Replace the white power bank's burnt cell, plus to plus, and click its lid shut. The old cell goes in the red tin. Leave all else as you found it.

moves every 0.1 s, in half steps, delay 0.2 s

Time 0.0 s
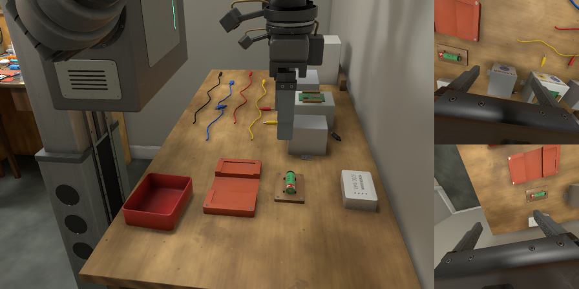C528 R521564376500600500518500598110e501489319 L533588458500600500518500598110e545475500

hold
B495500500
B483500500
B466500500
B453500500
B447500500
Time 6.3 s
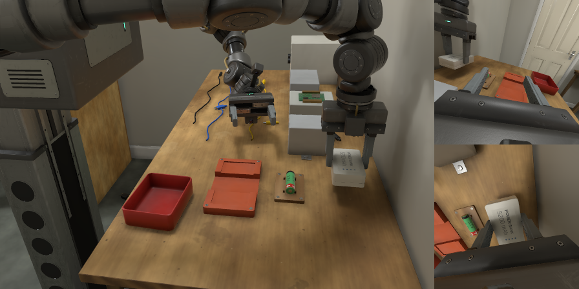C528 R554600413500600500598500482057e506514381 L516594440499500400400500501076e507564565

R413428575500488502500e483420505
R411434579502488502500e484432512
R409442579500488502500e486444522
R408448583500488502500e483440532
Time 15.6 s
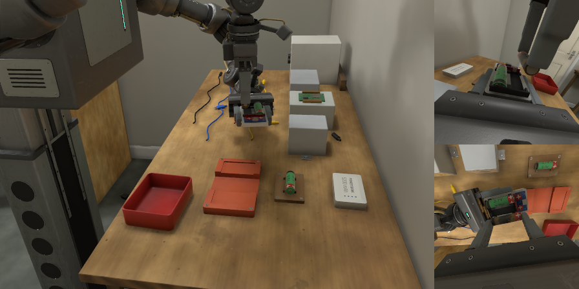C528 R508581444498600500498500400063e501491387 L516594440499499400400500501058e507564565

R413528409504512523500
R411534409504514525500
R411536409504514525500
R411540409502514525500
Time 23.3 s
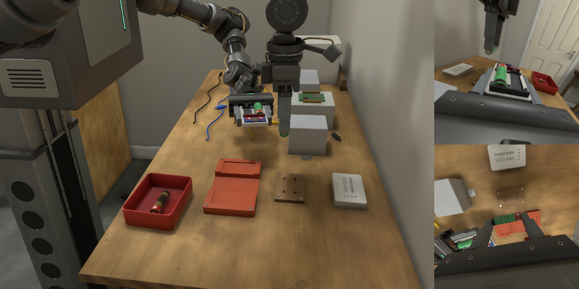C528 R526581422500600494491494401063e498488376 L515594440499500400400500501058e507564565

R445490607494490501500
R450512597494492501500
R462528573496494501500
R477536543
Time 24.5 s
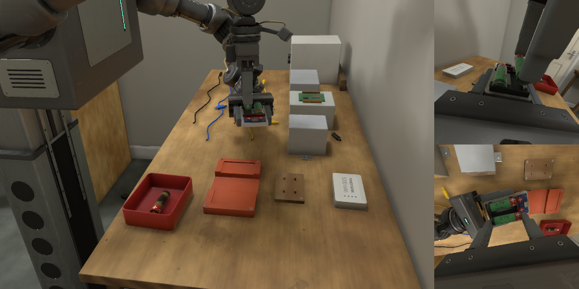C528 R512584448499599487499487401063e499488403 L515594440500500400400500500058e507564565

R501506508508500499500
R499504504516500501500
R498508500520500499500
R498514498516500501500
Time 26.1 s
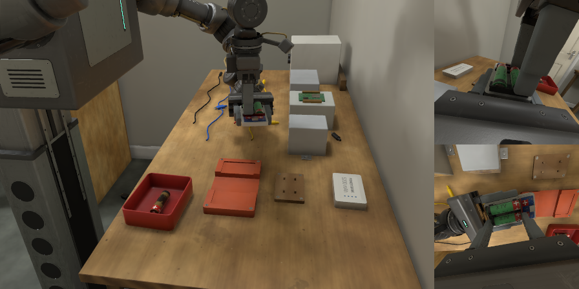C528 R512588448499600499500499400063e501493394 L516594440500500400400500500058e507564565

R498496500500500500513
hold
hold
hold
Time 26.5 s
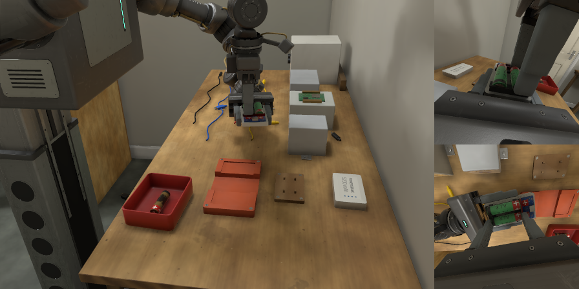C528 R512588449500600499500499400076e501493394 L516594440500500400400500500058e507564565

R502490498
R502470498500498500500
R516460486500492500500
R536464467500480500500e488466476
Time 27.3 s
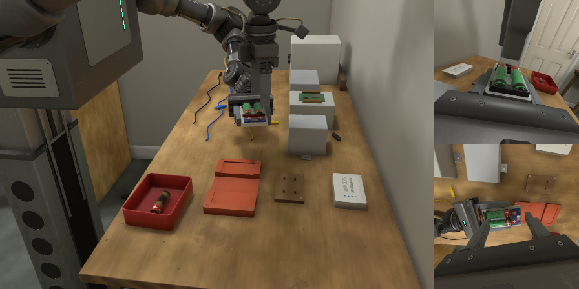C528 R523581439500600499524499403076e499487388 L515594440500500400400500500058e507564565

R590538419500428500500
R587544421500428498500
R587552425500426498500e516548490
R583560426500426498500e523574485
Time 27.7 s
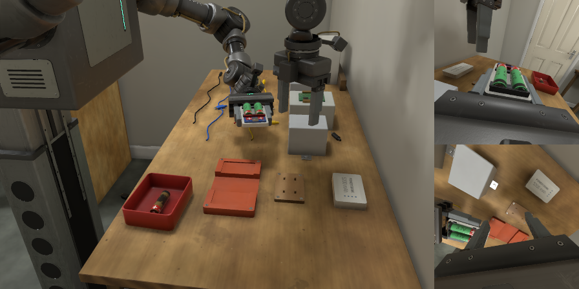C528 R541588422499600499567500426076e500491383 L516594440500500400400500500058e507564565

R575570433500430500500e524590492
R564580441500436500500e522598501
R545580459500450500500e517588511
R526568478500470498500e509568507
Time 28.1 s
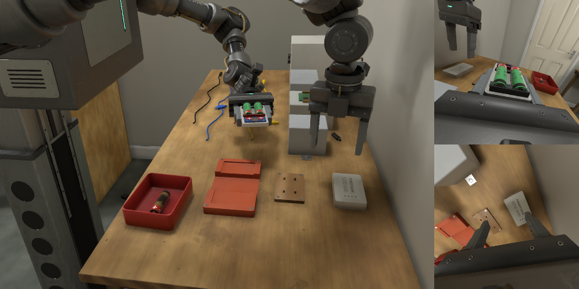C528 R557602408499600500594501465076e505507382 L516594440500500400400500500058e507564565

R511544492500486498500e505544505
R502520498
hold
hold
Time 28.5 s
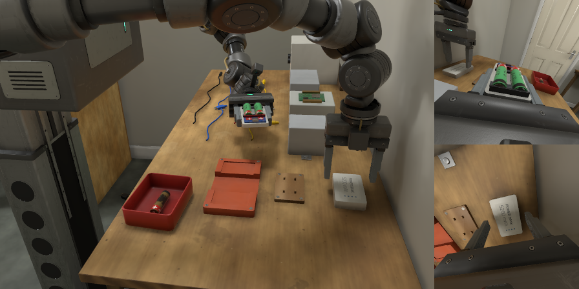C528 R560611405500600500598500479076e506517383 L516594440500500400400500500058e507564565

hold
hold
hold
R500516500
R500530500
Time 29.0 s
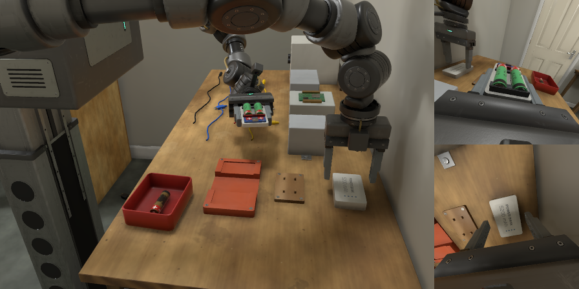C528 R560612405500600500598500479076e506517383 L516594440500500400400500500058e507564565

R500540500
R502532500e501534504
R500522500
hold
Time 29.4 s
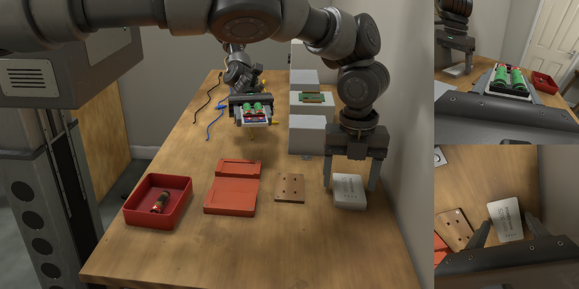C528 R560618405500600500598500479076e506523385 L516594440500500400400500500058e507564565

hold
hold
R500498500500500500460
R500500500500500500460
R500500500500500500460
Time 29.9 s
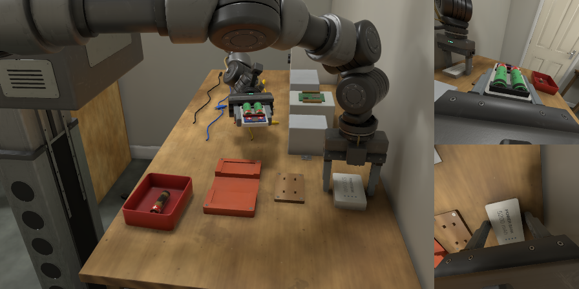C528 R560619405500600500598500479076e506524385 L516594440500500400400500500058e507564565

R498500500500500500460
R498498500500500500490
R500498500500500500490
R500496500500500500490
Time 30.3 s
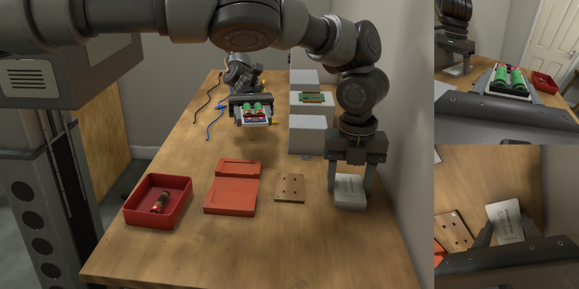C528 R560619405500600500598500479057e506524384 L516594440500500400400500500058e507564565

R500476500
R498452502
R488424512500498500500
R470410526500496500500
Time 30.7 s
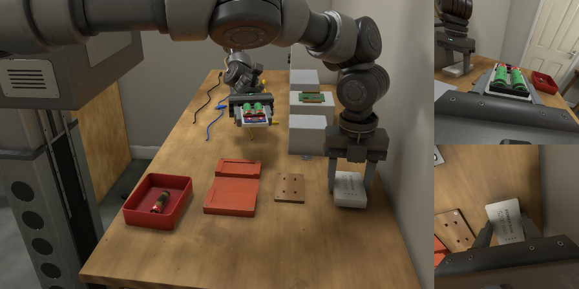C528 R560615406500600500598500479057e506521384 L516594440500500400400500500058e507564565

R450404545500492500500
R432408560500490502500
R419420574500488502500
R413432579502488502500
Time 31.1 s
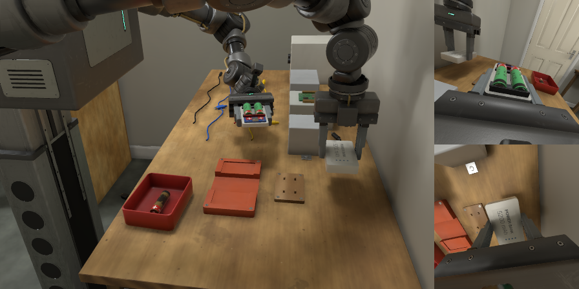C528 R552597413501600500599499483057e504506379 L516594440500500400400500500058e507564565

R408444583502488502500
R405450586502488502500e486446524
R403462590502486502500e488450539
R403474590500488502500
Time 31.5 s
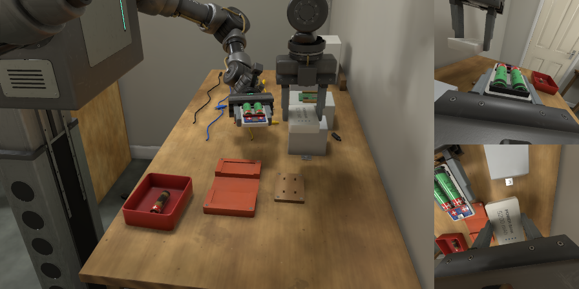C528 R534584430500600501600500492057e501495380 L516594440500500400400500500058e507564565

R415496578500490500500
R434518560502494500500
R462532535
R486536512
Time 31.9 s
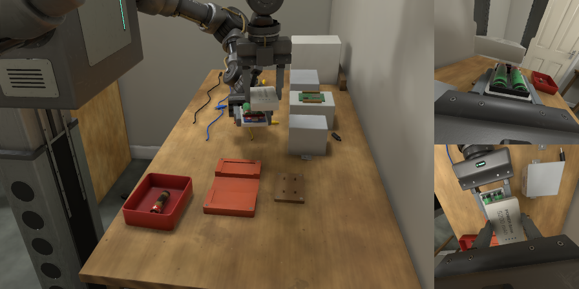C528 R517582445501600501600499499057e501491389 L515594440500500400400500500058e507564565

R498524500
hold
hold
hold
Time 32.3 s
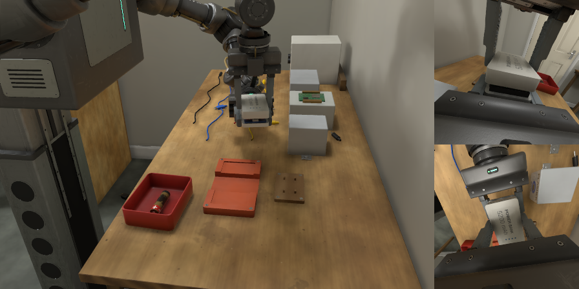C528 R516587447500600502600500499057e502495390 L516594440500500400400500500058e507564565

R500500500
R500502500498498500500
R500506500
R500508502
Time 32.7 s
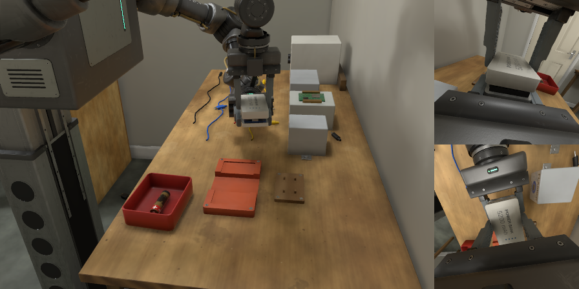C528 R515588447500600501600500500057e502495390 L516594440500500400400500500058e507564565

R500508500
R500508500
hold
hold
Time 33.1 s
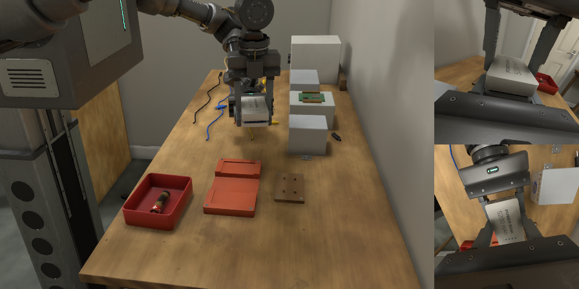C528 R516589447500600501600500500057e502496391 L516594440500500400400500500058e507564565

hold
R500508500
R500516500
R500520500
R498524498
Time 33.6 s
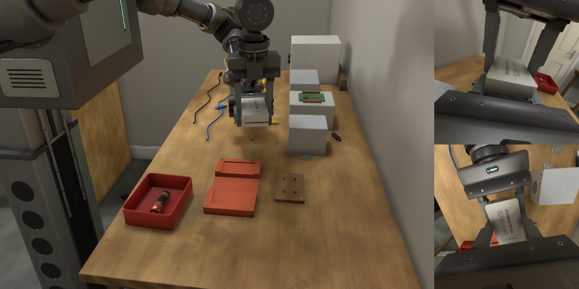C528 R516591447500600501600500500057e503497391 L516595440500500400400500500058e507564565

R498526498
R498528498
R500526498
R501522496
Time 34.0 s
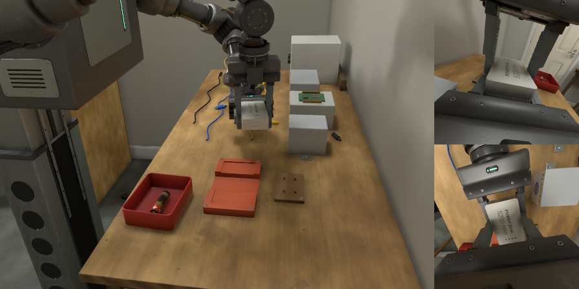C528 R515592447500600501600500500057e503499391 L516596440500501400400500500058e507564565

R501508496498502500500
R499496496
R498486498
R498484498
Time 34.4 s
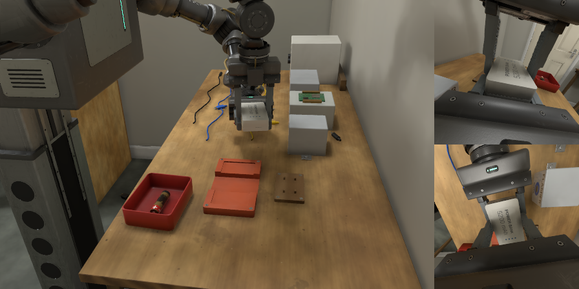C528 R516592447499600501600501499057e503498391 L516596440500501400400499500058e507564565

R500488500
hold
hold
L500504500500500500522
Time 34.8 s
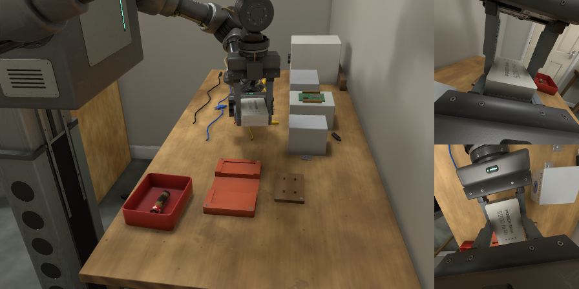C528 R515590447500600500600500499057e502497391 L516593440499500400400500501058e507564565

hold
hold
hold
hold
hold
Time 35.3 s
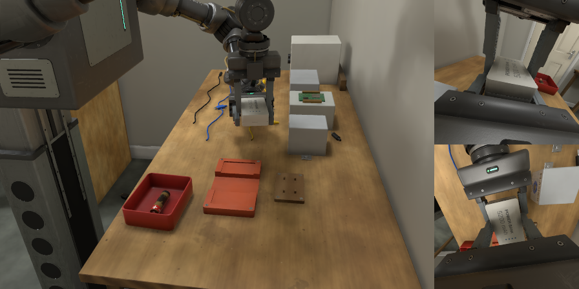C528 R516589447500600501600500499057e502496391 L516594440499500400400500501079e507564565

R500494500 L499500504
R503476496 L499500522
R512460488 L499500544
R538462465500504500500 L499498557
R566476442500506500500 L500498553
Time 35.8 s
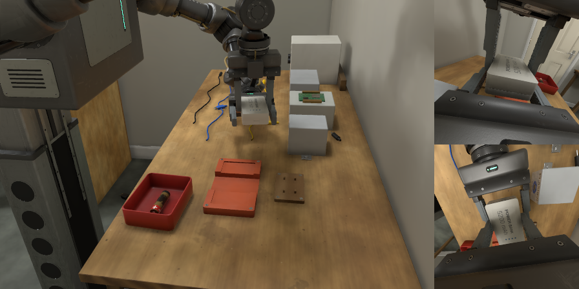C528 R517585446500600501600500499057e502494390 L516594444499500400400500501080e506563569

R590498419500510500500 L499500530
R601518411500512500500 L500502510
R602534407500512500500
R602544409498512498500
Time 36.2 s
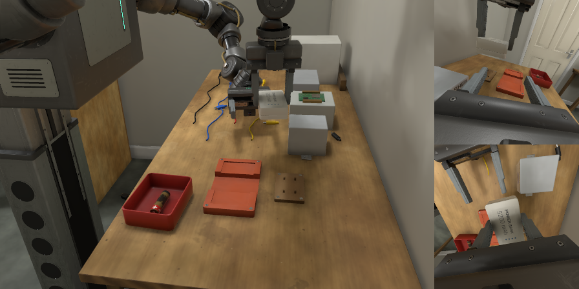C528 R530583434499600501600501494057e501494382 L515594451499500400400500501080e502560574

R596554416498512498500
R589566421498514498500
R582580428498512498500
R571590436498512498500
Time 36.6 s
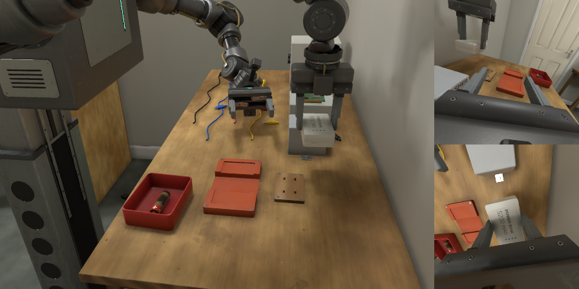C528 R550593416499600501599501485057e504504381 L515594451499500400400500501080e502560574

R547584457
R524572479 L500498500
R507556497
R500542502500500500500
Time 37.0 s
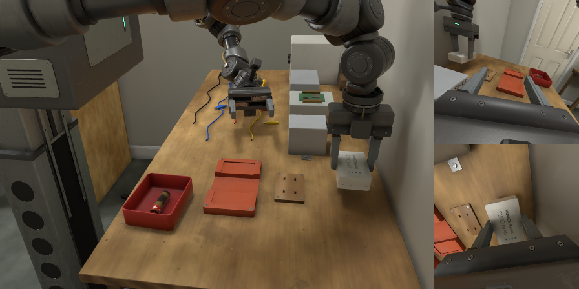C528 R562609405500600500598500479057e506518385 L516594451499500400400500501080e502560574

R500524500
hold
hold
R498500502
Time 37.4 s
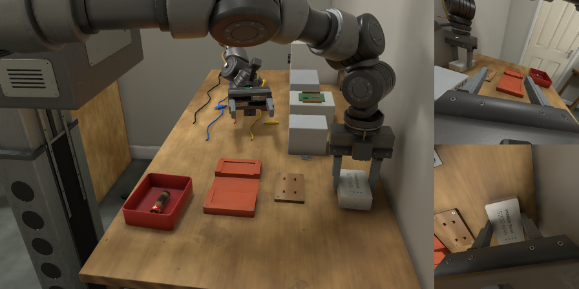C528 R563617405500600500598500479057e507523387 L516594451499500400400500501080e502560574

hold
R498500502500500500521
hold
R500500500
hold
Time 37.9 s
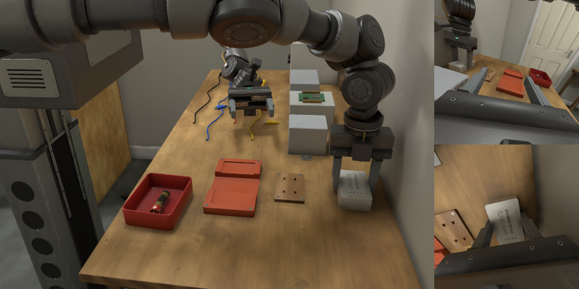C528 R562617405500600500598500479067e507523387 L516594451499500400400500501080e502560574

hold
hold
R500490500
R500470500e501486494
R500446500
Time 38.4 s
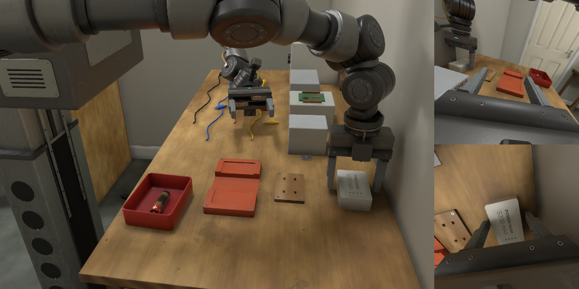C528 R562616405500600500598500479078e507523387 L516594451499500400400500501080e502560574

R498430498
R500428500
R498442500
R498464500
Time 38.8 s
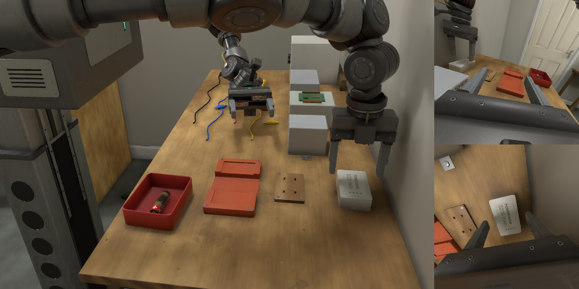C528 R563604405500600500598500479078e506515385 L516594451499500400400500501080e502560574

R500484500
hold
R500500500
hold
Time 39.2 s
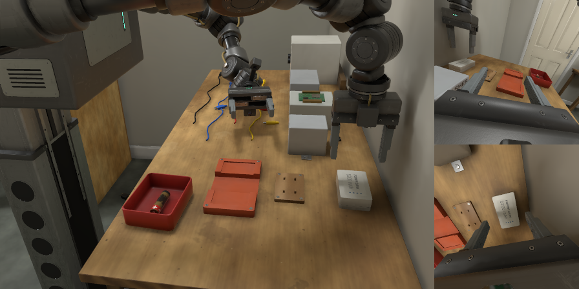C528 R563599405500600500598500479078e506511385 L516594451499500400400500501080e502560574

hold
hold
hold
hold
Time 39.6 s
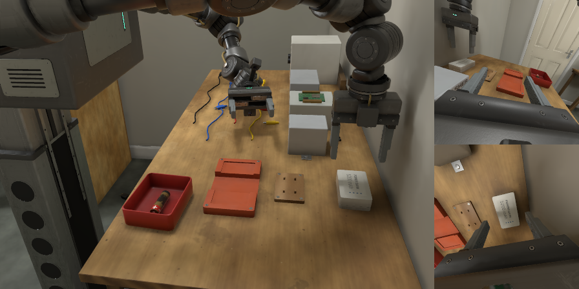C528 R562599405500600500598500479078e506511385 L516594451499500400400500501080e502560574

hold
hold
hold
hold
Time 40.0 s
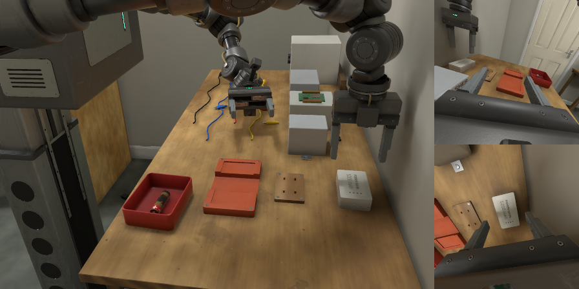C528 R562600405500600500598500479078e506512385 L516594451499500400400500501080e502560574

done
